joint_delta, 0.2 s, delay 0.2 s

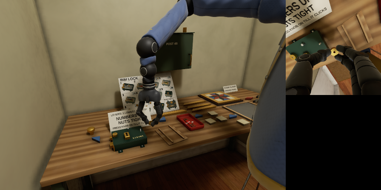R joints 105 22 -123 123 -60 -2 -24, 584 -54 111, 0 -1 -100, -86 -51 0, 11, tips 0 -18 175, 15 17 177, -15 14 177. Torso joints 722. Base. Camera 160 427 484, 66 -68 -34, -73 -68 -5

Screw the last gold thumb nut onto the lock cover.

R523484469483535518047489t500521491i500483493m500484493 B500500500
